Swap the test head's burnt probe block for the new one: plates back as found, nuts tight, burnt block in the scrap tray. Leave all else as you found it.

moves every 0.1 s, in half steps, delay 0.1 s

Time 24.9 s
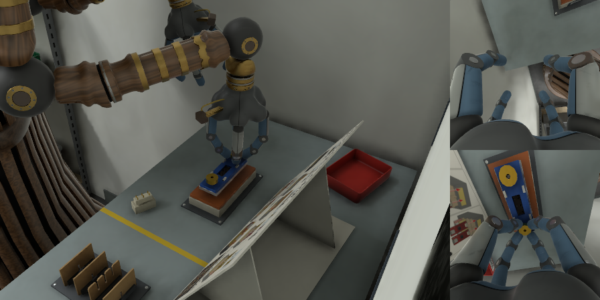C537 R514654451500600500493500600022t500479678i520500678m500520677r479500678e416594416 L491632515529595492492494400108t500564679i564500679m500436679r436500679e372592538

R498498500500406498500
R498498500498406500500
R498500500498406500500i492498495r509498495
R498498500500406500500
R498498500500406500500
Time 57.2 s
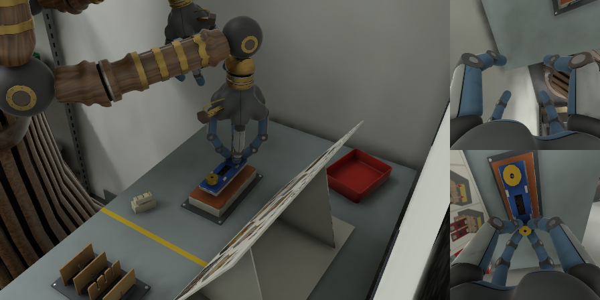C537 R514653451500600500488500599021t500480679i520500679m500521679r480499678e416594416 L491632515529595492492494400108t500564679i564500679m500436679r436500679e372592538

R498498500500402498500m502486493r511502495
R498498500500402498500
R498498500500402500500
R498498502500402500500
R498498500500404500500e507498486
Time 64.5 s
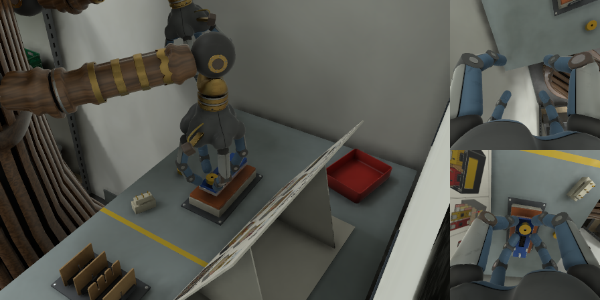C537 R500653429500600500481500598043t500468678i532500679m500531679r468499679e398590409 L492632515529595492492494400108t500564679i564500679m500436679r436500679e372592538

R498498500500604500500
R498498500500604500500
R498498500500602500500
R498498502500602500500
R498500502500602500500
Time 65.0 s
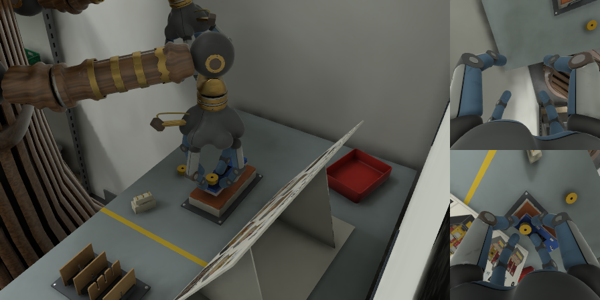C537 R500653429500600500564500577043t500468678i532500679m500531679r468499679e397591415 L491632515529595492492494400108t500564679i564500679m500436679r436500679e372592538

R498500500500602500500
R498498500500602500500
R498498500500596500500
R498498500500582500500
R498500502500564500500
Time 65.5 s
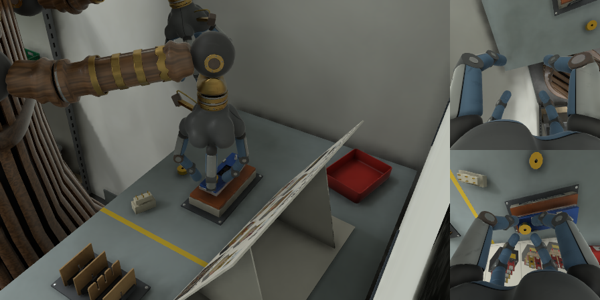C537 R500653429500600500600500492043t500468678i532500679m500531679r468499679e396591422 L491632515529595492492494400108t500564679i564500679m500436679r436500679e372592538

R498502502500548498500
R498504500500534498500
R498502500500516500500
R498500500500504500500
hold
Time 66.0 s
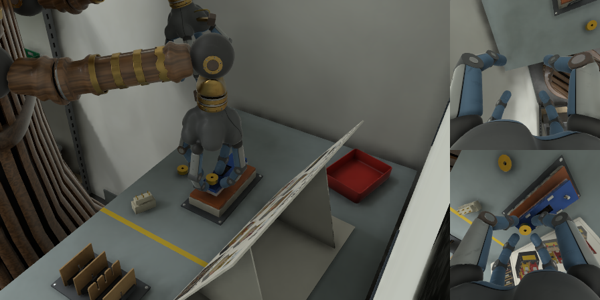C537 R500654429500600500588500452043t500468678i532500679m500531679r468499679e396591424 L491632515529595492492494400108t500564679i564500679m500436679r436500679e372592538

hold
Rt500504500i496500500m500495500r504501500
Rt500509500i490500500m500489500r510501500
Rt500511500i488500500m500487500r512500500
Rt500511501i488500500m500494500r511500500
Rt500504500i494500499m500498499r506500499
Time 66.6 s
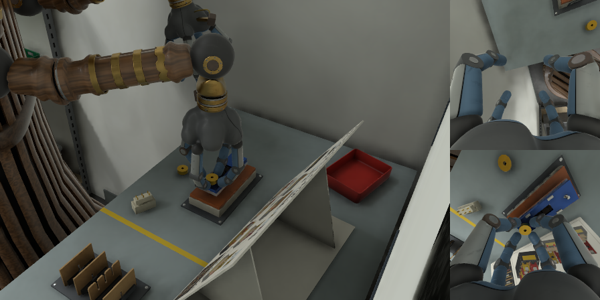C537 R500654429500600500588500452027t500476679i524500679m500523680r476500679e396591424 L491632515529595492492494400108t500564679i564500679m500436679r436500679e372592538

Ri496500498m500494497r503500498
Rt500504496i492499495m500488495r508500495
Rt500507495i488499493m500484493r512500493
R498500500500494500500t500508495i487500493m500485493r513500493
R498498500500480500500r512500494
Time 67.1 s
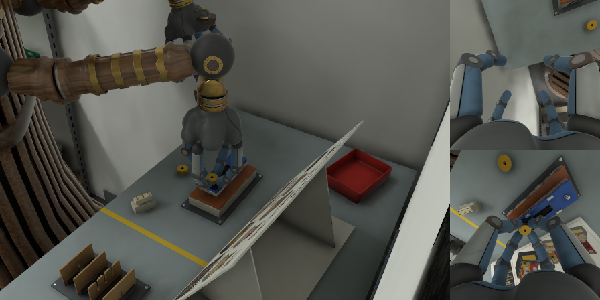C537 R500654429500600500588500452023t500478679i522500679m500521680r479500679e396591424 L492632515529595492492494400108t500564679i564500679m500436679r436500679e372592538

R498498500500458500500i488501494m500487493
R498498500500430500500i488500494
R498498500500408500500i488498494m502487493r511502494
R498498500500400500500
R498498500500400500500
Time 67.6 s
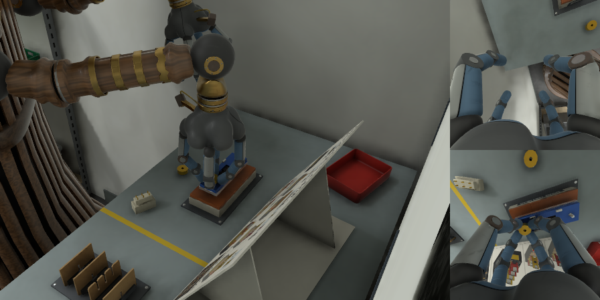C537 R500654429500600500600500501022t500479678i521502679m498520679r479498679e396591421 L491632515529595492492494400108t500564679i564500679m500436679r436500679e372592538

R498498500500400500500i488497494m503488494r511504495
R498498500500398500500
R498498500500398500500
R498498500500400500500
R498498500500400500500
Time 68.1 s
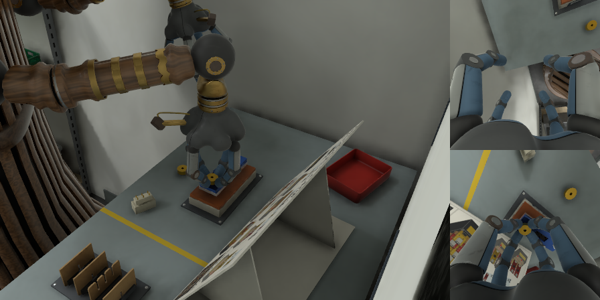C537 R500654429500600500556500583022t500479678i521501679m499520679r480499679e397591414 L491632515529595492492494400108t500564679i564500679m500436679r436500679e372592538

R496498500500400500500
R496498500500400500500
R498498500500400500500
R498498500500398498500i488497493m504488493
R498498500500396498500
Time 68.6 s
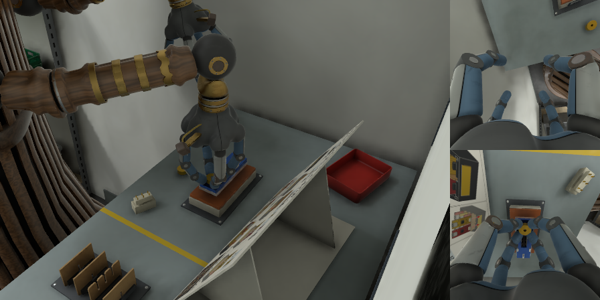C537 R500654429499600501464499593022t500479678i521501679m499520679r480500679e399590407 L492632515529595492492494400108t500564679i564500679m500436679r436500679e372592538

R498498498500394498500
R498498498500394500500
R498498500500396500500
R498498500500396498500
R498498498500426498500
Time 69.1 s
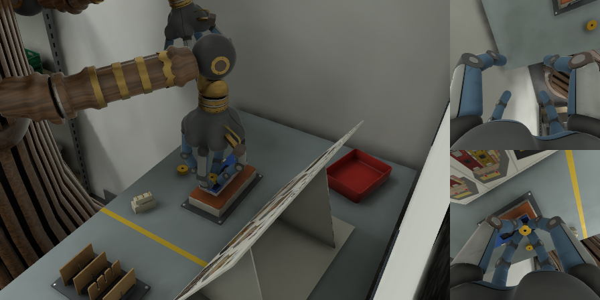C537 R500654429499600500402499520022t500479678i521500678m501520679r480500679e401589397 L491632515529595492492494400108t500564679i564500679m500436679r436500679e372592538

R498498498500470500500
hold
hold
R498496500t500505498i493499497m501492497r507501497
R498494500498504498500t500501499i498500499m500498499r502500499e502498492
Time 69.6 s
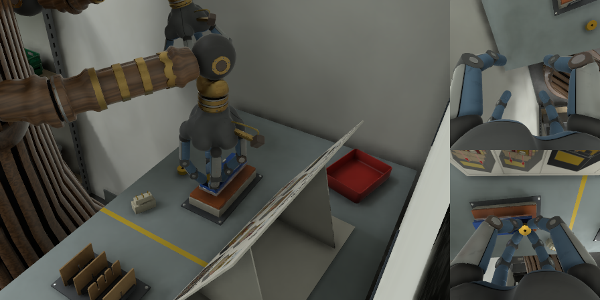C537 R500654429499600501401500486022t500479678i521500678m501520679r480500679e402588393 L491632515529595492492494400108t500564679i564500679m500436679r436500679e372592538

R498494500498508500500t500499500i501500500m500501500r499500500e505498488
R498494500500518500500t500499500i501500500r499500500e504498494
R498496500500552500500t500498499i502500499m500502499r499500499
R498498500500586500500t500498499i503500499m500502499r498500499
R498498502500602500500t500493500i507500500m499508499r493499499
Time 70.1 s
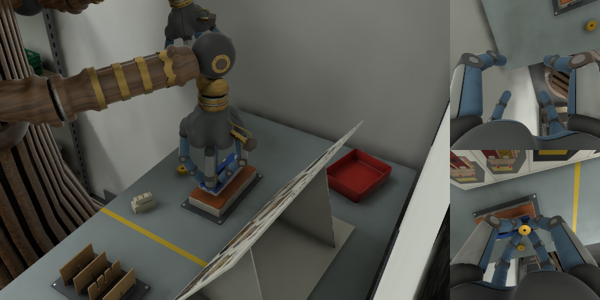C537 R500653429500600500401500515027t500477678i523500678m501523679r476501680e402588393 L492632515529595492492494400108t500564679i564500679m500436679r436500679e372591538

R498498502500606500500t500494501r493499499
R498498502500606500500r495500500
R498498502498604500500m500502501
R498498502498604500500
R500498502500604500500
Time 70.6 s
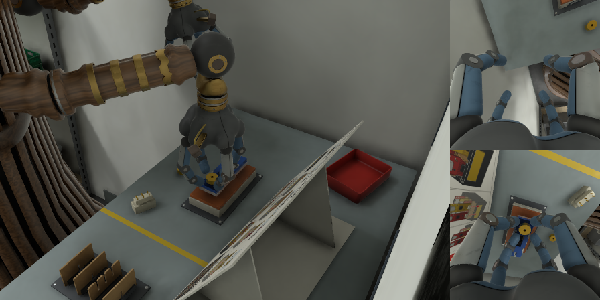C537 R500653429500600500460500592040t500470679i529500679m500530679r470500679e399590404 L491632515529595492492494400108t500564679i564500679m500436679r436500679e372592538

R498498500500602500500
R498500500500600500500
R498500500500600500500
R498498502500600500500
R498498502500600500500
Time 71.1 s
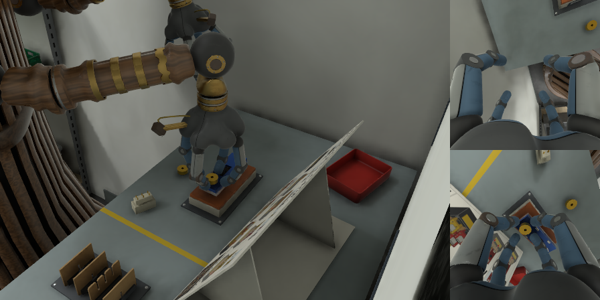C537 R500653429500600500561500579040t500470679i529500679m500530679r470500679e397591413 L491632515529595492492494400108t500564679i564500679m500436679r436500679e372592538

R498498500500600500500
R498498500500600500500
R498498500500600500500
R498500500500600500500
R498500502500600500500
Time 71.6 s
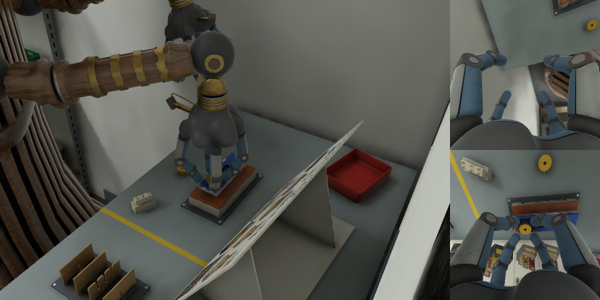C537 R500653429500600500600500505040t500470679i529500679m500530679r470500679e396591419 L491632515529595492492494400108t500564679i564500679m500436679r436500679e372592538

R498498502500600500500
R498498500500598500500
R498498500500598500500
R498500500500600500500
R498500500500598500500
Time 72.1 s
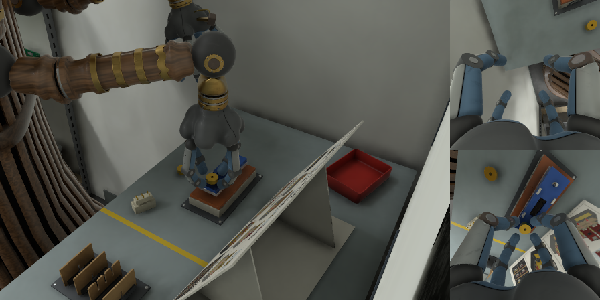C537 R500653429500600500562500422040t500470679i529500679m500530679r470500679e396591425 L491632515529595492492494400108t500564679i564500679m500436679r436500679e372592538

R498498500500590498500e499500510
R498498502500586498500e498500502
R498498502500584500500e500500500
R498498500500584500500
R498500500500580500500e500500500
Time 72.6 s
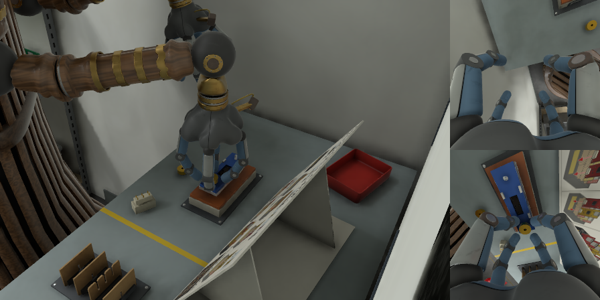C537 R500653429500600500482500402040t500470679i529500679m500530679r470500679e396591428 L491632515529595492492494400108t500564679i564500679m500436679r436500679e372592538

R498500500500574500500e498502492
R498500500500566500500
R498502500500552500500e500500498
R498504500500534500500
R498502502500516500500
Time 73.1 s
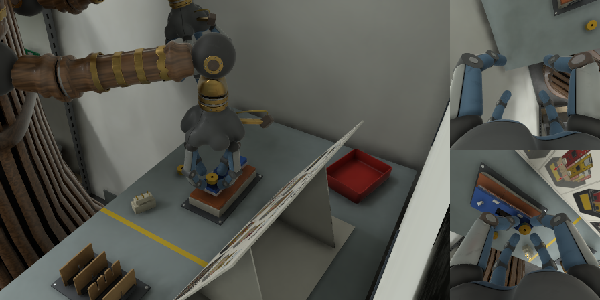C537 R500654429500600500429500430040t500470679i529500679m500530679r470500679e396591428 L491632515529595492492494400108t500564679i564500679m500436679r436500679e372592538

hold
hold
Rt500502500i499500500m500498500r501500500
Rt500507500i493500500m500492500r507500500
Rt500512500i489500500m500487500r512500500
Ri489500500r512500500
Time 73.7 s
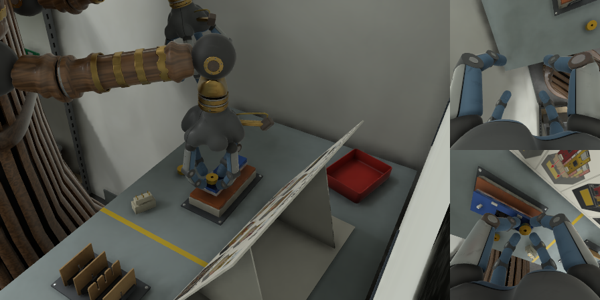C537 R500654429499600500426500433032t500475679i526500679m500526679r473500679e396591428 L491632515529595492492494400108t500564679i564500679m500436679r436500679e372592538

Rt500503498i496500498m500495497r504500498
Rt500504496i493500495m500492494r506500495
R498500500500498498500t500507495i489500493m500488492r509500493
R498498500500486498500i490500494m500489494
R498496500500472500500r508500496
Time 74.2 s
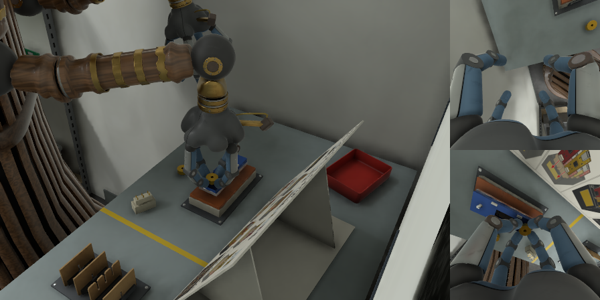C537 R500654429500600500427500431023t500479678i522500678m500521678r479500678e396591428 L492632515529595492492494400108t500564679i564500679m500436679r436500679e372592538

R498496500500444500500t500504498i494500497m501493497r504500498
R498496500500418500500i494499497
R498496500500404500500t500505497i493499497m502492496r506501497
R498496500500402500500t500506497i492499496m502490495r507501496
R498498500500402500500t500507497i492499496r508501496
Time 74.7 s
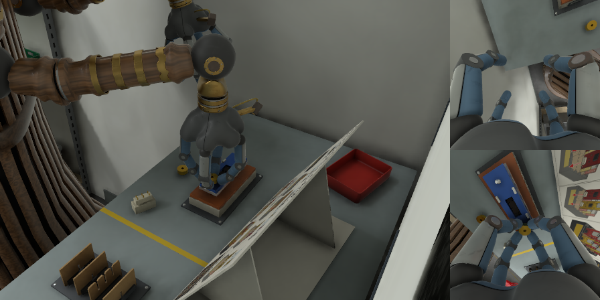C537 R500654429500600500487500401022t500479678i521500678m500521678r479499677e396591424 L491632515529595492492494400108t500564679i564500679m500436679r436500679e372592538

R498498500500402500500
R498496500500400500500i492498496
R498498500500400500500
R498498500500402500500
R498498500500400500500e504498470
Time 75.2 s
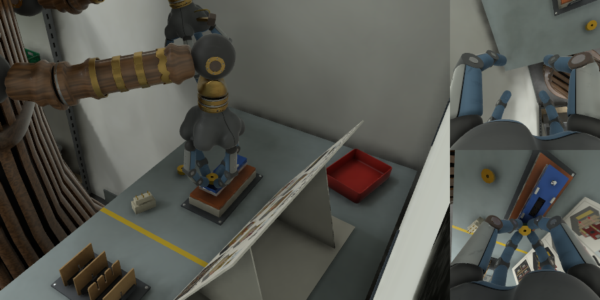C537 R500654429500600500572500431022t500479678i521500678m500520678r479500677e397591418 L491632515529595492492494400108t500564679i564500679m500436679r436500679e372592538

R498498500500396500500
R498498500500396500500r506502497
R498498500500398500500
R498498500500398500500
R498498500500396500500
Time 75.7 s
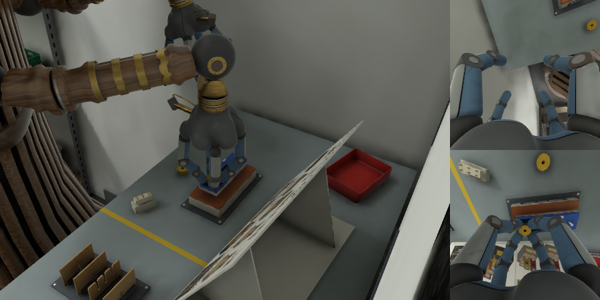C537 R500654429500600500598500521022t500479678i521500678m500520678r479500677e398591411 L491632515529595492492494400108t500564679i564500679m500436679r436500679e372592538

R498498500500396500500
R498498500500396500500
R498498500500396500500e508496462
R498498500500398500500
R498498500500398500500
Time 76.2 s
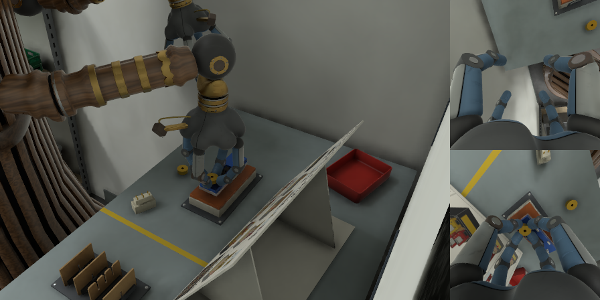C537 R500654429499600500526500596022t500480678i521500678m500521678r479500677e400589401 L491632515529595492492494400108t500564679i564500679m500436679r436500679e372592538

R498498500502396498500
R498498500502396498500
R498498500500396500500
R498498500500396500500e521486447
R498498500500398498500t500507496i492497496r506500498
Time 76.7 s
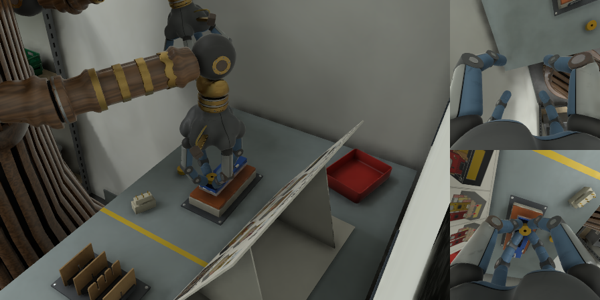C537 R500654429499600500441499581022t500480678i521500677m500521678r479501677e403588392 L491632515529595492492494400108t500564679i564500679m500436679r436500679e372592538

R498498500500398498500
R498498500500396500500
R498498500500396500500
R498498500500418500500
R498498500500458498500
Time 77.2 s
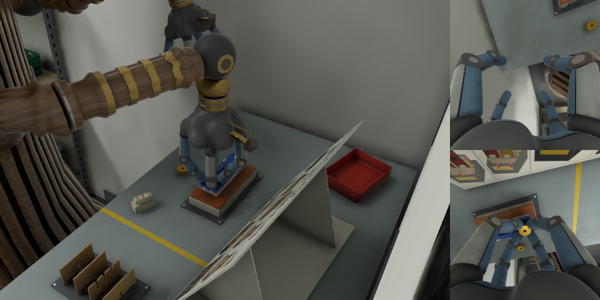C537 R500654429499600500400499497022t500480678i520499677m500521678r479500678e411582375 L491632515529595492492494400108t500564679i564500679m500436679r436500679e372592538

hold
hold
R498496500500504500500t500505497i494500497m502492496r505500497
R498494500t500502499i498500499m501497499r502500499
R498494500500508500500t500499500i501500500m500501500r499500500
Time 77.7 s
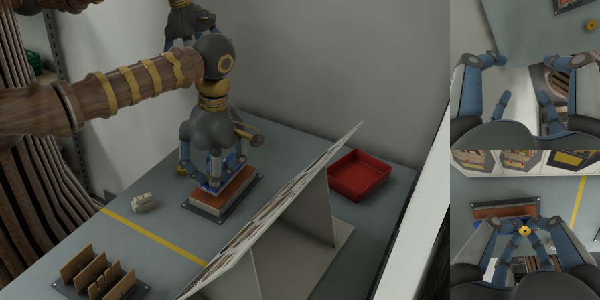C537 R500654429500600500401500487022t500479678i520499677m500521678r479500678e413580371 L491632515529595492492494400108t500564679i564500679m500436679r436500679e372592538

R498494500500518500500i501500500m500501500r499500500
R496496502500550500500t500498500i502500500m500502500r499500500
R496498502500586500500t500498500i503500500r498500500
R498498502500602500500t500495499i506500500m500506499r496499499
R498498502498606500500t500494500i506501501m500506500r494499500
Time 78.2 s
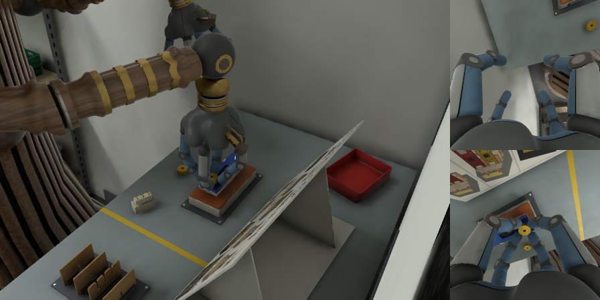C537 R500653428500600501406500535028t500477678i523499677m500524679r475501679e409583378 L491632515529595492492494400108t500564679i564500679m500436679r436500679e372592538

R498498502498606500500i505501501r496499500
R498498502498604500500t500497501i503501501
R500498502500604500500
R500498502500604500500
R498498502500604502500
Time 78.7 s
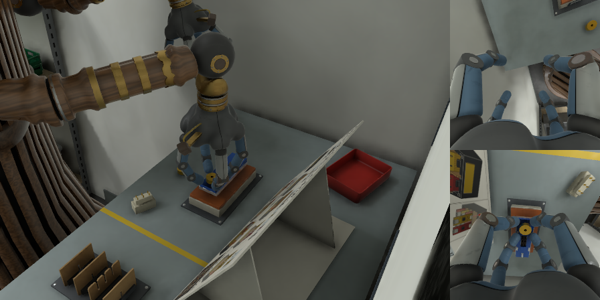C537 R500653429500600501479500598039t500471678i529500678m500529679r471500678e402588394 L492632515529595492492494400108t500564679i564500679m500436679r436500679e372592538

R496498502500604502500
R498500502500604500500i501500500
R498500500498606500500
R498498500500606500500
R498498502500604500500
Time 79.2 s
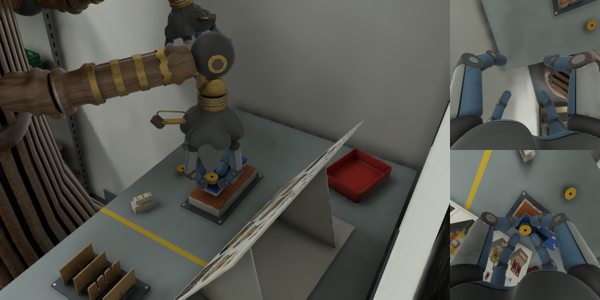C537 R500653429500600500578500563039t500470679i530500678m500529679r471500678e398590407 L491632515529595492492494400108t500564679i564500679m500436679r436500679e372592538

R498498502500602500500e499504522
R498498500500600500500
R498498500500600500500
R498500500500600500500
R498500500500600500500
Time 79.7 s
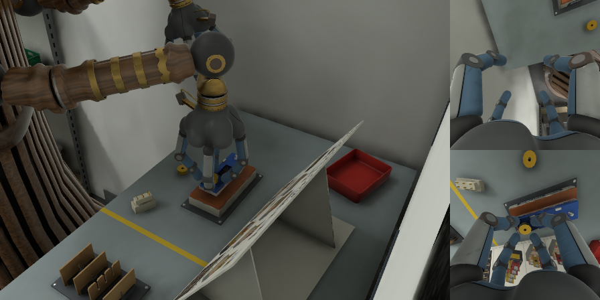C537 R500653429500600500598500480039t500470679i530500678m500529679r471500678e397591413 L491632515529595492492494400108t500564679i564500679m500436679r436500679e372592538

R498498502500600500500
R498498502500598500500
R498498500500598500500
R498498500500600500500
R498498500500600500500
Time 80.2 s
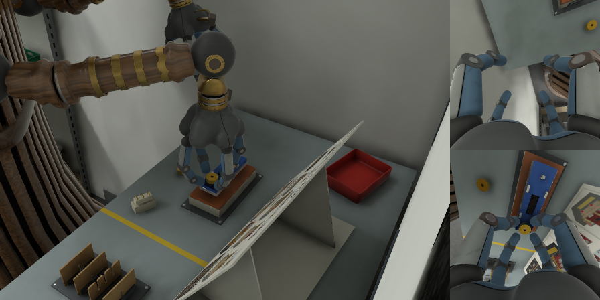C537 R500653429500600500532500405039t500470679i530500678m500529679r471500678e397591421 L491632515529595492492494400108t500564679i564500679m500436679r436500679e372592538

R498500500500600500500
R498500500500600500500
R498498502500594500500
R498498502500580500500
R498500500500564500500
